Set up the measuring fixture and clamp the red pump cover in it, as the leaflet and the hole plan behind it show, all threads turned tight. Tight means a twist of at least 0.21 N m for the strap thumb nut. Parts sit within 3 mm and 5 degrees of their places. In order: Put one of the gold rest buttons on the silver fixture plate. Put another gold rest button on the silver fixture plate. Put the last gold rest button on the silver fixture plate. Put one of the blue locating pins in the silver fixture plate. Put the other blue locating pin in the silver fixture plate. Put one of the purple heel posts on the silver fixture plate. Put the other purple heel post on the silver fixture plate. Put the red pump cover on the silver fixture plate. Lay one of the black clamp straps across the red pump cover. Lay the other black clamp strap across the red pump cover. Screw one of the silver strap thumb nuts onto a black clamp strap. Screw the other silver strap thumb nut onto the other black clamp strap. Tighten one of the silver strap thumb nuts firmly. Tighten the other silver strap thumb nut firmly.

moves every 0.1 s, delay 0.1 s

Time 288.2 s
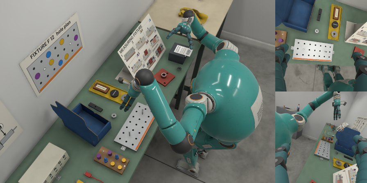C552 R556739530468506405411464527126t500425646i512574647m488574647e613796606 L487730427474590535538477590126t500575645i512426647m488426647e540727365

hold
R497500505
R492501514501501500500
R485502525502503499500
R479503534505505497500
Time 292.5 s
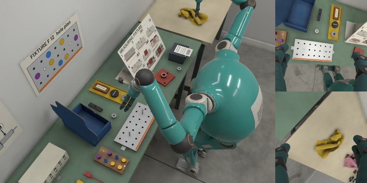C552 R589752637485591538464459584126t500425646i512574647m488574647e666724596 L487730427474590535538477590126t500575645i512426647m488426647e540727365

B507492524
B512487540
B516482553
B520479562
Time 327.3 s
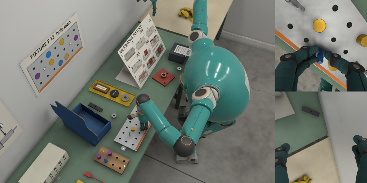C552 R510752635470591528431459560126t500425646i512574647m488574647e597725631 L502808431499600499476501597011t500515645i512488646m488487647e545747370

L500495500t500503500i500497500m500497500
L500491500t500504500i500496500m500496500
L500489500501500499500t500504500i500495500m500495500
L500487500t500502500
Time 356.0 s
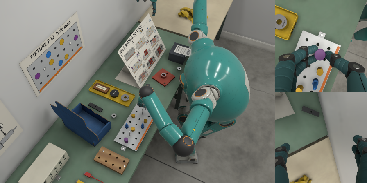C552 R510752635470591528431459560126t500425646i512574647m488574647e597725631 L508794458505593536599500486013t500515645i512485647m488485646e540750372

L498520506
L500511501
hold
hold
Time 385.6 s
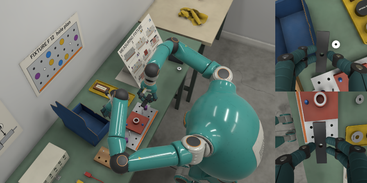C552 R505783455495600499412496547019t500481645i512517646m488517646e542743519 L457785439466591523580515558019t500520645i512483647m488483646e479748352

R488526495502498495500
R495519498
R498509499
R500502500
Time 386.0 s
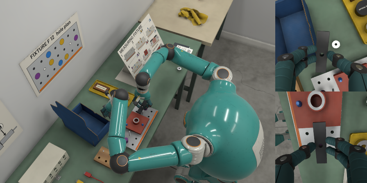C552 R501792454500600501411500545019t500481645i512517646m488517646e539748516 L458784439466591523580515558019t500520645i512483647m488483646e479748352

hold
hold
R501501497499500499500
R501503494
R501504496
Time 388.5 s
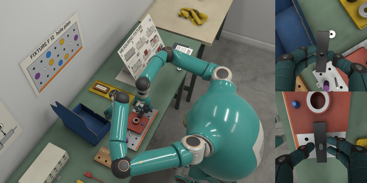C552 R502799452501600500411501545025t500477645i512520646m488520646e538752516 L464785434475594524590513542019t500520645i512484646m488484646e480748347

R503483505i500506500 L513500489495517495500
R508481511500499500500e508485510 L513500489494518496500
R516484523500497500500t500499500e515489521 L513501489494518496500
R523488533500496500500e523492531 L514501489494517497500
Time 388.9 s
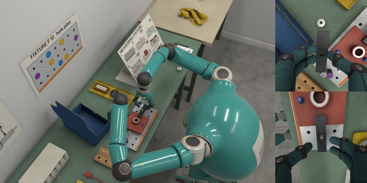C552 R505791457500600500410500544036t500473645i512526646m488526646e542747521 L470785428489597521599508512019t500520645i512484646m488484646e482748344

R527492540500495500500e531488536 L514502490494517497500
R530494543500493500500e537487537 L513501490493517497500
R531496543500492499500 L513502489493517498500
R530498543500492499500 L513503490493517499500
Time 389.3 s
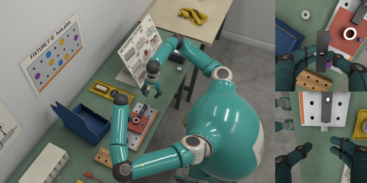C552 R518788475500600500406500535036t500473645i512526646m488526646e558743537 L477786423497599513599505486019t500520645i512484646m488484646e482748343

R530499543501492499500 L513504490493517499500
R531500543500492499500 L514504490493517499500
R531500544500492500500 L513506490494515500500
R530500544500492500500 L512508491495513500500
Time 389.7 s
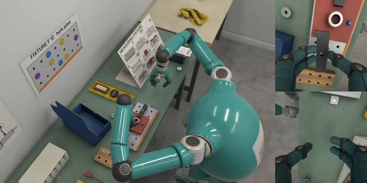C552 R531788495500600500403500523036t500473645i512526646m488526646e579744551 L482788419500600504592502462019t500520645i512484646m488484646e482748344

R530500543500492499500 L508511494496508500500
R530500543501492499500 L505514496498504500500
R530500543501492499500 L502510498
R531501543500492499500
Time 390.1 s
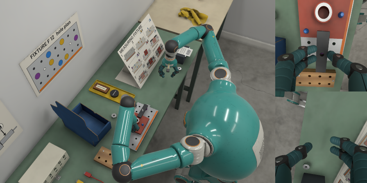C552 R543788511500600500401500512036t500473645i512526646m488526646e598744556 L485793417500600500589500454019t500520645i512484646m488484646e482750343

R531504543500492500500
R530506542500492500500
R529511541500492499500
R527516539500492499500
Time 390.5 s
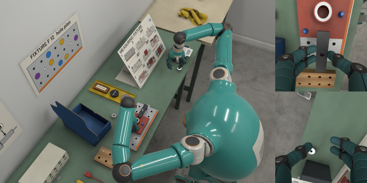C552 R556790530500600500400500501036t500473645i512526646m488526646e624738554 L485793417500600500589500454019t500520645i512484646m488484646e482750343

R523521532500494500500
R517525524500496500500
R509525514
R503521505
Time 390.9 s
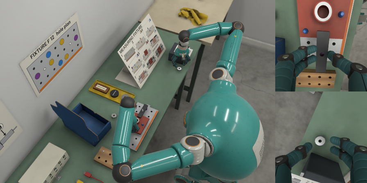C552 R565800543501600499400501493036t500473645i512526646m488526646e638733547 L485793417500600500589500454019t500520645i512484646m488484646e482750343

R501512501
hold
R500500499 Lt500489496m500507498
hold
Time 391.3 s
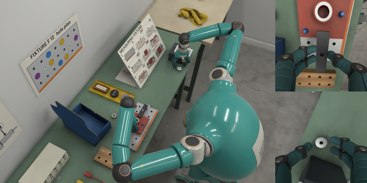C552 R566804544501600500400501493036t500473645i512526646m488526646e638733547 L485793417500600500589500454019t500520645i512484646m488484646e482750343

R500500500
R501503502 L500502501
R502507504 L500505502501499500500
R502511503 L501506501
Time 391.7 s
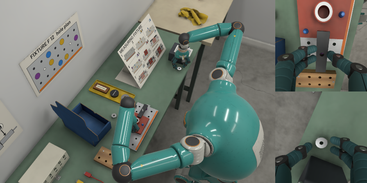C552 R566806545501600500400501493036t500473645i512526646m488526646e639733547 L485794417500600501589501455019t500520645i512484646m488483646e482751343

R501513501 L500506500
R501512499 L500507500
R500509499500500501500 L500508500
R500505500 L500508500
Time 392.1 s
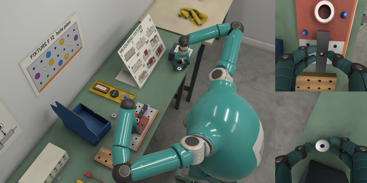C552 R566811545500600500400500493036t500473645i512526646m488526646e638733548 L485798417500600501589501455019t500520645i512484646m488483646e482752342

R500502500 L500508500
L500507500
L500505500e500500500
L500503500e500499501
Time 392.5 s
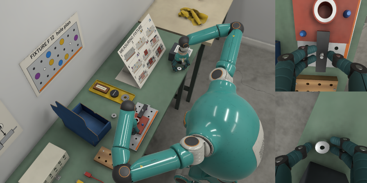C552 R566812545500600500400500493036t500473645i512526646m488526646e638734548 L485801417500600501589501455019t500520645i512484646m488483646e482753342

Le501497500
Re500501501 L500500500
hold
R500501500
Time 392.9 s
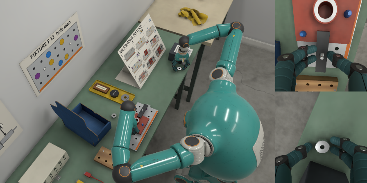C552 R566812545500600500400500493036t500473645i512526646m488526646e638733548 L485801417500600501589501455019t500520645i512484646m488483646e482752342

hold
Rt500504500i500497500m500497500 L500501500t500492497i500506498m500505498
R499500501i500496500m500496500 L500500500t500497499i500502499m500502499
R498500502t500504500m500496500 Lt500501500i500499500m500499500
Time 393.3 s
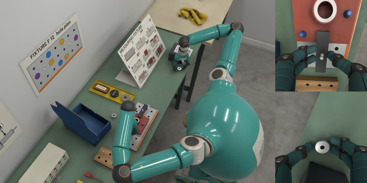C552 R566811545500600500400500493031t500476645i512524646m488524646e638734548 L485801417500600501589501455020t500520645i512483647m488483646e482753342

R499500502t500504500i500496500m500496500 L500499500t500502500i500498500m500498500
Rt500504500i500496500m500496500 L500497500t500503500i500497500m500497500
Rt500504500m500496500 L500492500t500504500i500496500m500496500
Rt500502500i500496500m500496500 L499486501t500506500i500492500m500493500
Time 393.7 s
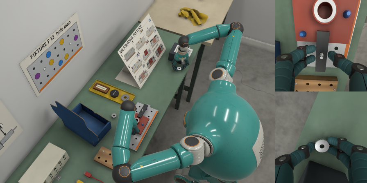C552 R566811545500600500400500493024t500479645i512521646m488520646e638734548 L485799417500600501589501455027t500523645i512480647m488480647e482752342

Ri500499500m500499500 L496482506t500504500
Rt500507498i500496499m500496499 L491480514500498500500
R500500500t500512495i500493497m500492497 L483483526500496500500m500498500
R500499500t500513495i500492497m500491497 L476489536499495500500
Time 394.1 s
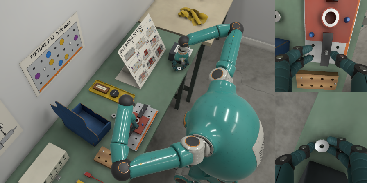C552 R566811545500600500400500493022t500480645i512520646m488520647e638734548 L482792422500600501590501457036t500527645i512474647m488474647e481750346

R499494500t500512495i500490497m500490496 L472495541499494500500e491497544
R499486500t500512496 L470500543500493500500e495491542
R499475498501498500500m500490497 L471507542500493501500e498492539
R496465495503496502500 L473514538500494501500
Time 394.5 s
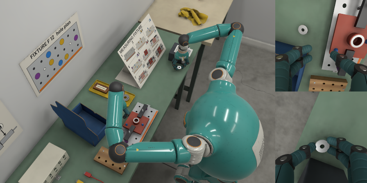C552 R565805545500600501400500492021t500481645i512519646m488519646e639733547 L468791442500600500594500467037t500527645i512473647m488474647e477748368

R492462487505492503500 L479525528500495501500
R487461479507487505500 L486529519501496501500
R482467473508485506500 L493528510
R479475469507484506500 L497523504500499500500
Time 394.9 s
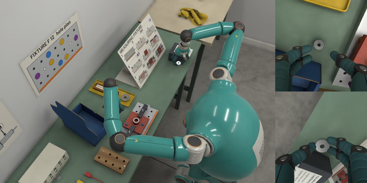C552 R561791538493599508403495478021t500481645i512519646m488519646e639732547 L462801451500600500596500472037t500527645i512473647m488474647e476752377

R477482466506483506500 L499514501
R475487463505483505500
R473491461503482504500
R471495459501481503500
